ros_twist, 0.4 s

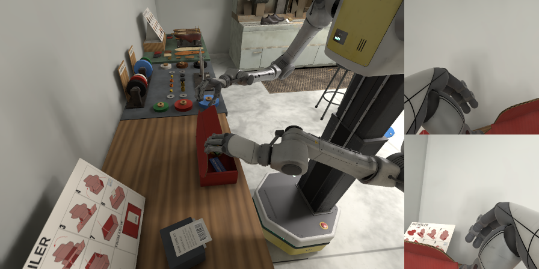R 617 -98 257, 44 72 -54, 76 2 64, 36, tips 14 25 134, 25 77 135, 6 77 135, -11 77 131. L 624 197 257, 52 -56 -64, -76 3 -65, 36, tips 14 -24 134, 25 -76 135, 6 -77 135, -12 -77 131. Base. Camera 719 653 715, -8 -75 -65, -99 13 -2

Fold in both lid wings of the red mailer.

right_twist: {linear: {x: 0.024, y: -0.048, z: -0.016}, angular: {x: -0.26, y: 0.56, z: -0.17}}
right_gripper: {position: 0.036}
right_thumb: {thumb_x: 0.000, thumb_y: 0.000, thumb_z: 0.000}
right_index: {index_x: 0.000, index_y: 0.000, index_z: 0.000}
right_middle: {middle_x: 0.000, middle_y: 0.000, middle_z: 0.000}
right_ring: {ring_x: 0.000, ring_y: 0.000, ring_z: 0.000}
left_twist: {linear: {x: 0.028, y: 0.047, z: -0.014}, angular: {x: 0.05, y: 0.56, z: 0.04}}
left_gripper: {position: 0.035}
left_thumb: {thumb_x: 0.000, thumb_y: -0.003, thumb_z: 0.001}
left_index: {index_x: 0.000, index_y: 0.000, index_z: 0.000}
left_middle: {middle_x: 0.000, middle_y: 0.000, middle_z: 0.000}
left_ring: {ring_x: 0.000, ring_y: 0.000, ring_z: 0.000}
cmd_vel: {linear: {x: 0.000, y: 0.000}, angular: {z: 0.000}}
